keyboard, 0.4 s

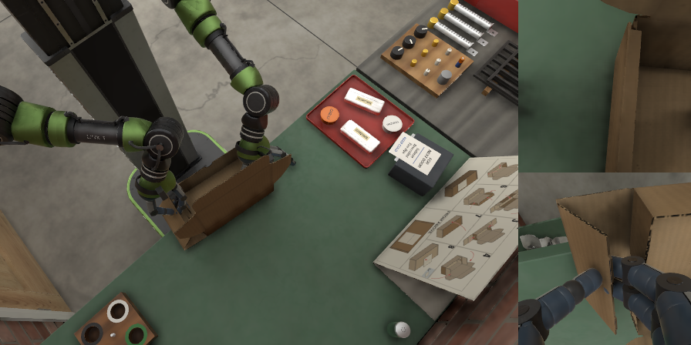R -257 922 283, 15 96 -24, 82 2 58, 0, tips 0 -10 143, 12 4 145, -12 6 148. L -16 977 388, 29 88 -37, -81 2 -59, 126, tips 0 84 140, 12 -84 141, -12 -84 141. Base. Camera 989, -4 92 38, 100 4 0

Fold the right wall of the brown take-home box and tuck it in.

R> a4 r10 s3 i4 q1 l2 middle 0 -1 -1 L> thumb 0 1 0
